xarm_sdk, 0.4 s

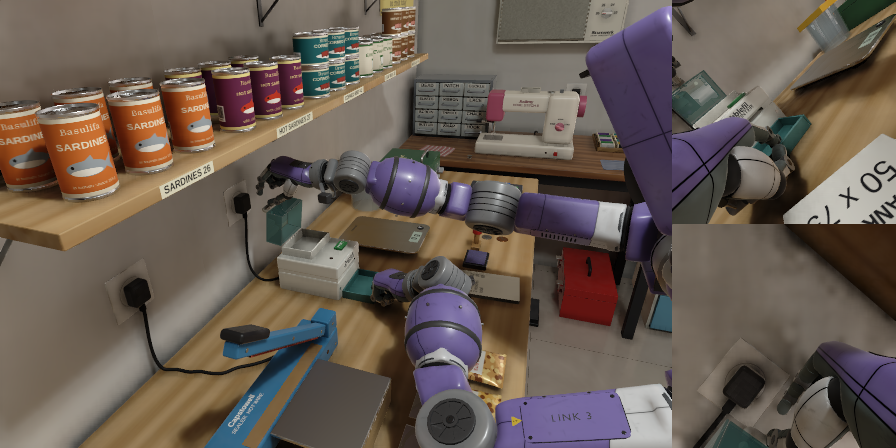R 903 -168 203, 68 -4 -73, 73 2 68, 9, tips 15 29 124, 16 62 125, 6 44 74, -10 40 66. L 604 -124 -8, 30 -11 -95, -79 52 -31, 0, tips 33 -78 95, 29 -110 122, 5 -40 64, -10 -38 59. Camera 368 643 587, 37 -82 -44, -92 -39 -5
right.set_servo_cartesian([903.1, -168.2, 203.4, 137.0, 2.6, 89.2])
right.set_gripper_position(77)
right.move_thumb(15.1, 29.1, 123.9)
right.move_index(15.7, 61.8, 125.4)
right.move_middle(6.2, 43.6, 73.9)
right.move_ring(-10.1, 40.2, 65.6)
left.set_servo_cartesian([603.9, -124.3, -7.9, -161.9, 3.7, -122.3])
left.set_gripper_position(0)
left.move_thumb(32.8, -78.4, 94.7)
left.move_index(29.2, -109.9, 121.5)
left.move_middle(5.4, -40.3, 64.3)
left.move_ring(-9.8, -37.6, 58.7)

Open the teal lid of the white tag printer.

right.set_servo_cartesian([878.3, -168.5, 221.2, 132.2, 2.5, 88.9])
right.set_gripper_position(122)
right.move_thumb(14.9, 24.2, 124.7)
right.move_index(14.8, 63.8, 125.4)
right.move_middle(6.1, 43.6, 73.5)
right.move_ring(-10.0, 40.2, 65.2)
left.set_servo_cartesian([604.9, -126.1, -1.9, -163.9, 4.1, -122.7])
left.move_thumb(32.7, -78.7, 94.8)
left.move_index(28.2, -92.6, 125.7)
left.move_middle(5.4, -40.3, 64.2)
left.move_ring(-9.9, -38.1, 58.8)
